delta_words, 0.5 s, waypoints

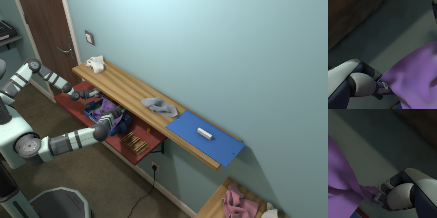R -240 1194 1256, 17 84 51, 53 -52 67, 0, tips 14 37 103, 18 43 106, 4 38 105, -11 38 102. L -401 1182 1357, 51 84 21, -60 52 -60, 0, tips 11 -39 105, 19 -43 106, 4 -42 106, -10 -38 102. Base. Camera 2116, 1 69 73, 100 -1 0

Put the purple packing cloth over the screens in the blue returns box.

R left 48 down 24 near 56 tipnear 13 cw 1 tipleft 9t503528483i497479489m500491494r500500500 L left 36 down 22 near 32 tipnear 6 ccw 1 tipleft 9t506465479i496523488m500512493 B500500500
